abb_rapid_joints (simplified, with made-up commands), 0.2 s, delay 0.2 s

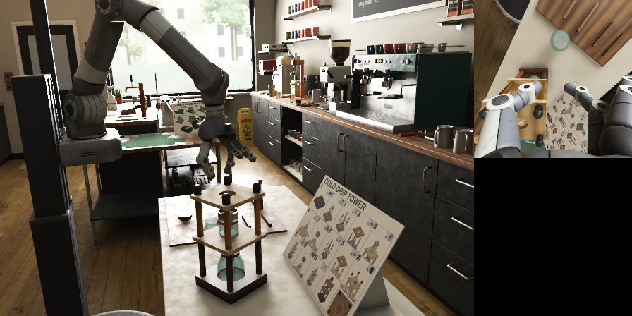R joints 52 27 8 106 -16 54 -83, 440 -365 1086, 4 2 -100, 90 44 4, 43, tips 0 -34 176, 30 123 158, 0 32 178, -30 122 159. Torso joints 886. Base. Camera 119 -1527 1427, 30 92 -25, 95 -32 -4
MoveAbsJ [51.8,26.7,8.2,106.2,-16.4,54.4,-83.3], v10, fine, tool0;
g_MoveTo 42.6;
Set_thumb [0.0,-34.3,176.5];
Set_index [30.3,123.2,158.4];
Set_middle [0.0,31.7,178.4];
Set_ring [-30.3,122.2,159.2];
Set_torso [886.2];
Set_base [0.0,0.0,0.0];

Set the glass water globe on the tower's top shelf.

MoveAbsJ [45.9,29.4,7.6,116.3,-14.3,39.4,-71.7], v300, fine, tool0;
g_MoveTo 74.2;
Set_thumb [0.0,-49.7,176.0];
Set_index [30.3,125.1,156.7];
Set_middle [0.0,47.5,178.4];
Set_ring [-30.3,125.2,156.4];
